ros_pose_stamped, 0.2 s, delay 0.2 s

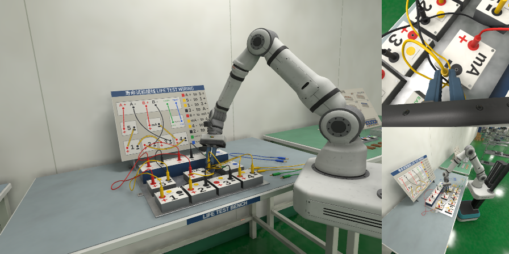R 532 75 83, -10 57 -82, 99 16 0, 11. Base. Camera 33 874 421, 58 -79 -19, -81 -58 -7
pose: {position: {x: 0.5321, y: 0.0745, z: 0.0826}, orientation: {x: -0.617, y: -0.727, z: -0.195, w: 0.232}}
gripper: {position: 0.0105}
base: {forward: 0.0000, left: 0.0000, turn_left: 0.000}

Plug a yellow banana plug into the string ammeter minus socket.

pose: {position: {x: 0.5421, y: 0.0818, z: 0.0904}, orientation: {x: -0.616, y: -0.727, z: -0.194, w: 0.232}}
gripper: {position: 0.0000}
